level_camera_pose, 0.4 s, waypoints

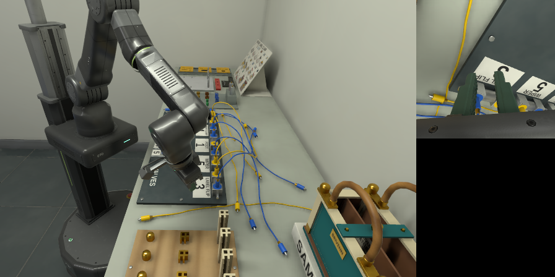R -36 484 530, 16 93 32, -61 -16 77, 21. Camera 570, 2 53 85, 100 -4 0
R491621383516593532439484577021

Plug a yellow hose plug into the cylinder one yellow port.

R481623379470595496446486583021
